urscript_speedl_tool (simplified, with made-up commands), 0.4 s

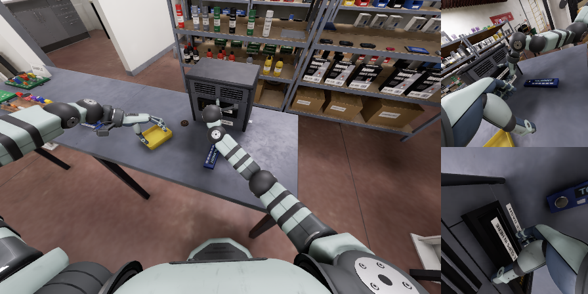R -11 441 574, 2 4 100, 0 100 -4, 79, tips 12 -7 104, 18 85 106, 3 86 106, -11 85 102. L -249 419 383, 40 91 -15, -77 24 -59, 69, tips 12 2 104, 18 -80 106, 3 -80 105, -10 -81 102. Base. Camera 570, 0 79 61, 100 0 0

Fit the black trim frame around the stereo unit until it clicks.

right: speedl(in_tool([-0.010, 0.000, -0.037, 0.00, 0.00, 0.00]), a=5)
right: rq_move(0)
right: set_thumb([0.000, 0.002, 0.002])
right: set_index([0.000, 0.000, 0.000])
right: set_middle([0.000, 0.000, 0.000])
right: set_ring([0.000, -0.003, 0.003])
left: speedl(in_tool([0.001, 0.000, 0.000, 0.00, 0.00, 0.00]), a=5)
left: rq_move(35)
left: set_thumb([0.000, 0.000, 0.000])
left: set_index([0.000, 0.000, 0.000])
left: set_middle([0.000, 0.000, 0.000])
left: set_ring([0.000, 0.000, 0.000])
set_base([-0.001, 0.000, 0.001])
